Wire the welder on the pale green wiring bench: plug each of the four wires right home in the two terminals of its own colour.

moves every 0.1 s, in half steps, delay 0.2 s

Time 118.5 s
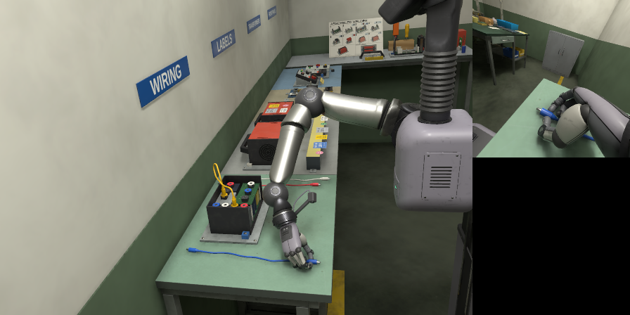C523 R529667456551585484470500405004t515526590i515548592m505537562r492534555e545585533

Rt501509496i501491495m500500497r500500498
Rt501507497i501493496m500500497r500500498
Rr500500498
Rm500500497r500500498
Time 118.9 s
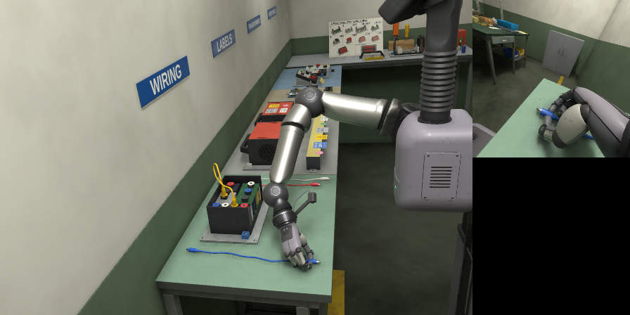C523 R529667456551585484470500405002t515528590i516547591m505537558r492534552e545585533

Rr500500498
hold
Rm500500498r500500498
hold
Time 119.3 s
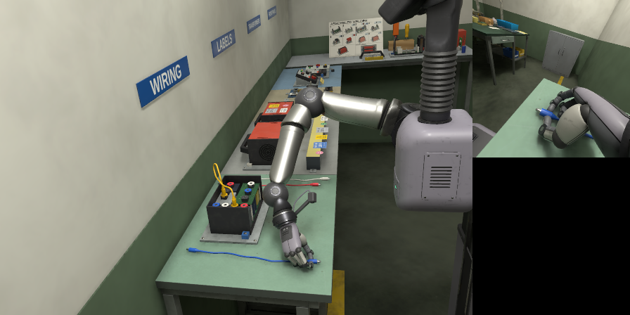C523 R529667456551585484470500405002t515528590i517547591m505537555r492534550e545585533

hold
Rm500501499r500501498
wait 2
R500486500t502511495i500490494r500501500
R500470500499498502500t502512494i500489493r500501500
R502446501500498504500t502513494i500488493
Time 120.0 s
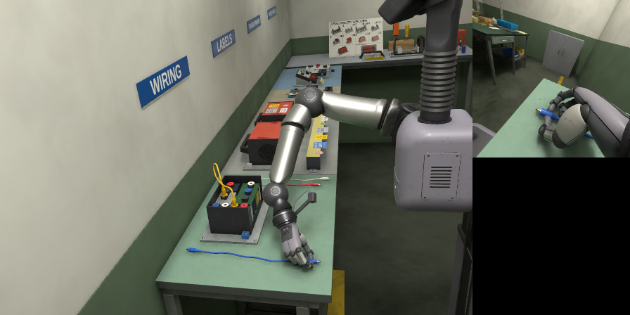C523 R529667456551585484470500405002t515528590i518547591m505538553r492535547e545584533

R503422503502496507500i500488493
R504394506503494514500
R504370512505492521500t502514493i501487492
R504352517506490528500t503517491i502485490
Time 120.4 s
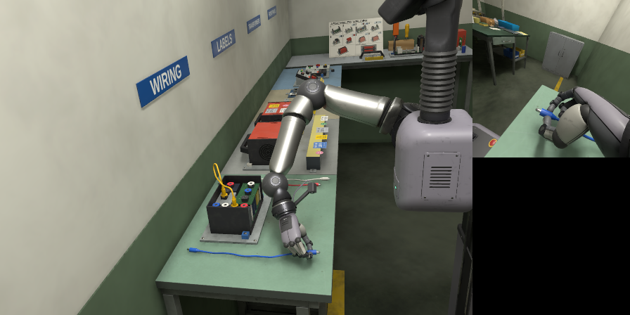C523 R529656457548587486472500404002t514528590i516546592m505538553r492536547e549576534

R507342520508488533500t503519489i503483488
R506338522508486540500t504521486i504481485
R504338523508484544500t504523484i504479483
R494342521508482550500t505525482i506478481
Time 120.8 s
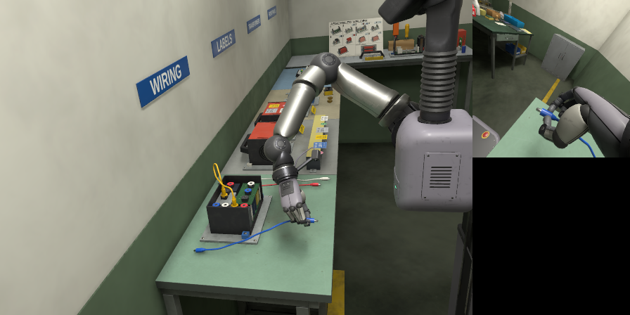C523 R529632460532594491478499403002t514528590i516547592m505538553r492536547e561558537

R482350519508482557500
R461372511506482561500
R443400503505482564500t504521486i505480484m500500499r500501499
R421438493505482564500t503517489i504483488m500501498
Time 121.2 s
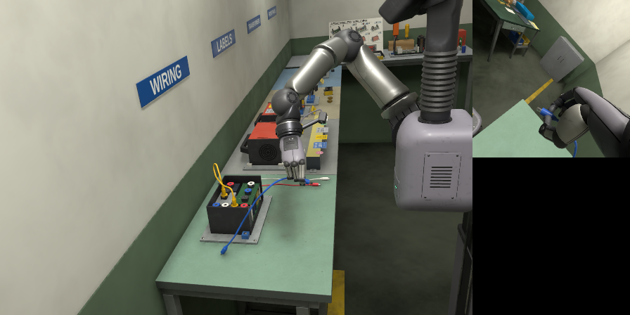C523 R526607464502600497488497401001t515529590i515547592m505538553r492536547e576547539

R403472490504484566500t501512493i503487492r499501498
R390502500503486568500t501511494i503488492r500500499
R383526518503488570500t501514492i503486490m500500501
R383546546501490567500t502517490i504484488r500500501
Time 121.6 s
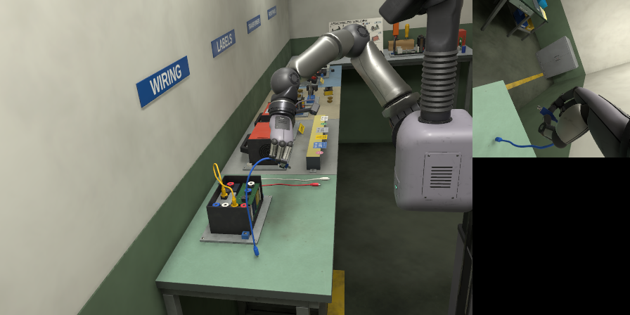C523 R510600463467594498498497400002t516529590i515547592m505539551r491537546e576546537

R389562570501494563500t502519488i504482486
R398574589501498556500t502521486i505480484
R407578601501500552500t503523484i506478482
R414582608501502548500t503524483i506478480
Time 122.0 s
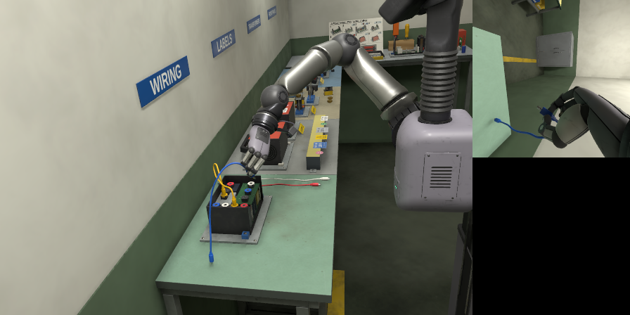C523 R490608472436576496504498400002t516529590i516546592m505538552r491537546e570554543

R420584610500504543500t502523485i505479482
R426586606502504539500t502519488i505482486m500500499r500500499
R433584598501504537500t501515492i503485490
R446580582501502530500t501511494i503488492
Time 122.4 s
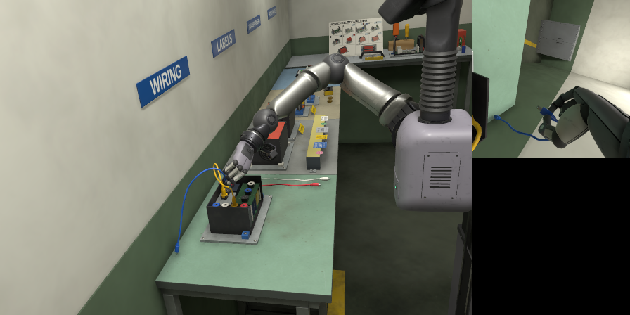C523 R476621490419558496503499400001t516529590i515547592m505538552r491537546e567572555

R459572566501502524500
R474558544502502516500m500500501r500500501
R485544526
R494526510500502504500
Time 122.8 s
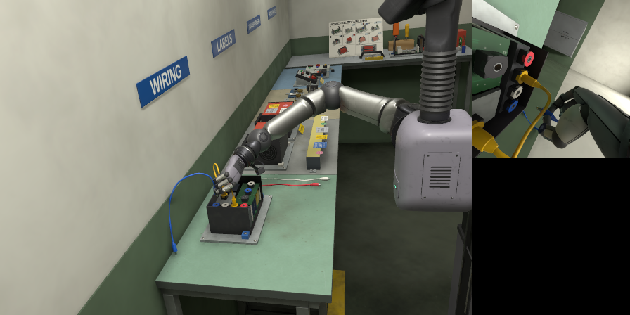C523 R468633502411545497503500400002t516528590i516546592m505538551r491537546e568593562

hold
Rt501513494
hold
hold
